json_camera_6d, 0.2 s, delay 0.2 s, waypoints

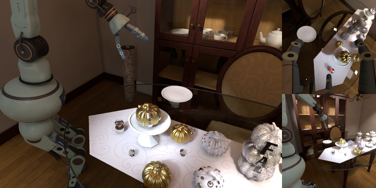R -22 -229 875, 66 69 31, -25 58 -77, 142, tips 0 -82 147, 71 41 147, -71 41 147. Camera 679, 0 -84 -54
{"arm": {"position": [-0.022, -0.229, 0.875], "rotation": [0.709, -0.431, -0.558, -0.252, 0.585, -0.771], "gripper": 0.142, "thumb": [0.000, -0.082, 0.147], "index": [0.071, 0.041, 0.147], "middle": [-0.071, 0.041, 0.147]}}

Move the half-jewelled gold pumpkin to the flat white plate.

{"arm": {"position": [0.001, -0.147, 0.830], "rotation": [0.806, -0.394, -0.441, -0.256, 0.439, -0.861], "gripper": 0.142, "thumb": [0.000, -0.082, 0.147], "index": [0.071, 0.041, 0.147], "middle": [-0.071, 0.041, 0.147]}}
